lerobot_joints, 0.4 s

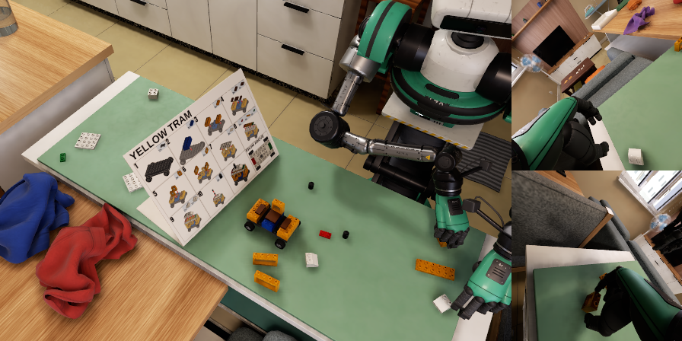R joints 58 7 -75 110 27 -84 44, 367 170 46, 0 -1 -100, 72 69 0, 27, tips 15 18 124, 15 76 126, 6 43 74, -10 40 66, -21 39 60. L joints 96 61 -83 105 65 -67 45, 582 235 163, 0 -1 -100, -100 6 0, 39, tips 15 -20 125, 24 -74 126, 6 -74 126, -10 -40 66, -21 -39 59. Torso joints 217. Base. Camera 1104 48 1017, -52 -34 -78, -54 84 0
{"right_j1.pos": 58.2, "right_j2.pos": 6.7, "right_j3.pos": -74.6, "right_j4.pos": 109.9, "right_j5.pos": 26.6, "right_j6.pos": -83.7, "right_j7.pos": 43.6, "right_grip.pos": 28, "right_thumb_x.pos": 15.2, "right_thumb_y.pos": 17.9, "right_thumb_z.pos": 124.0, "right_index_x.pos": 15.1, "right_index_y.pos": 75.8, "right_index_z.pos": 125.5, "right_middle_x.pos": 6.5, "right_middle_y.pos": 43.3, "right_middle_z.pos": 73.9, "right_ring_x.pos": -9.9, "right_ring_y.pos": 40.4, "right_ring_z.pos": 66.2, "right_little_x.pos": -21.1, "right_little_y.pos": 38.7, "right_little_z.pos": 60.0, "left_j1.pos": 96.5, "left_j2.pos": 61.2, "left_j3.pos": -82.8, "left_j4.pos": 105.2, "left_j5.pos": 65.1, "left_j6.pos": -66.9, "left_j7.pos": 44.8, "left_grip.pos": 41, "left_thumb_x.pos": 15.0, "left_thumb_y.pos": -19.5, "left_thumb_z.pos": 124.7, "left_index_x.pos": 24.0, "left_index_y.pos": -73.8, "left_index_z.pos": 125.6, "left_middle_x.pos": 6.1, "left_middle_y.pos": -73.9, "left_middle_z.pos": 125.5, "left_ring_x.pos": -9.7, "left_ring_y.pos": -40.2, "left_ring_z.pos": 65.8, "left_little_x.pos": -21.4, "left_little_y.pos": -39.4, "left_little_z.pos": 59.5, "t1.pos": 216.7, "forward.pos": 0.0, "left.pos": 0.0, "turn_left.pos": 0.0}

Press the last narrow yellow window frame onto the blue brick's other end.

{"right_j1.pos": 56.9, "right_j2.pos": 7.3, "right_j3.pos": -75.7, "right_j4.pos": 108.9, "right_j5.pos": 25.1, "right_j6.pos": -81.6, "right_j7.pos": 43.6, "right_grip.pos": 28, "right_thumb_x.pos": 15.3, "right_thumb_y.pos": 17.6, "right_thumb_z.pos": 124.0, "right_index_x.pos": 15.1, "right_index_y.pos": 75.8, "right_index_z.pos": 125.5, "right_middle_x.pos": 6.5, "right_middle_y.pos": 43.3, "right_middle_z.pos": 74.0, "right_ring_x.pos": -9.9, "right_ring_y.pos": 40.7, "right_ring_z.pos": 66.5, "right_little_x.pos": -20.8, "right_little_y.pos": 38.6, "right_little_z.pos": 60.0, "left_j1.pos": 96.5, "left_j2.pos": 61.2, "left_j3.pos": -82.8, "left_j4.pos": 105.2, "left_j5.pos": 65.1, "left_j6.pos": -66.9, "left_j7.pos": 44.8, "left_grip.pos": 41, "left_thumb_x.pos": 15.0, "left_thumb_y.pos": -20.2, "left_thumb_z.pos": 123.9, "left_index_x.pos": 24.2, "left_index_y.pos": -74.2, "left_index_z.pos": 125.1, "left_middle_x.pos": 6.1, "left_middle_y.pos": -74.1, "left_middle_z.pos": 124.9, "left_ring_x.pos": -9.7, "left_ring_y.pos": -40.2, "left_ring_z.pos": 65.9, "left_little_x.pos": -21.3, "left_little_y.pos": -39.4, "left_little_z.pos": 59.6, "t1.pos": 216.7, "forward.pos": 0.0, "left.pos": 0.0, "turn_left.pos": 0.0}
